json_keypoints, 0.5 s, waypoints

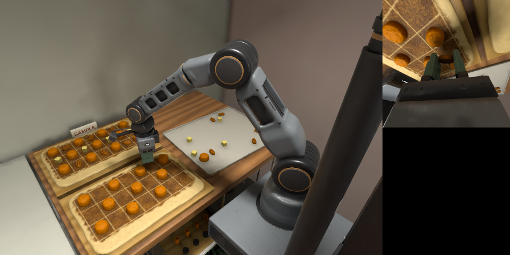R 489 201 81, 0 -1 -100, 92 -38 0, 30. Base. Camera -134 545 670, 62 -55 -56, -66 -75 1
{"arm": {"points": [489.3, 201.8, 200.9, 465.7, 210.1, 81.0, 511.8, 191.1, 80.9]}, "base": [0.0, 0.0, 0.000]}

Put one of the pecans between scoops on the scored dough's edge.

{"arm": {"points": [485.1, 285.5, 174.7, 463.6, 295.6, 54.6, 507.1, 273.7, 54.8]}}
